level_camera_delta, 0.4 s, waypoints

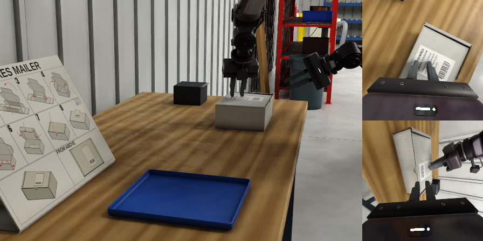R 356 266 1632, -85 47 24, -45 -88 13, 14. L 190 301 1663, -3 91 42, 100 0 7, 22. Base. Camera 400, 0 23 97, 100 0 0

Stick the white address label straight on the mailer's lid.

R502498499500500500500 L510499535500500500500 B500500500
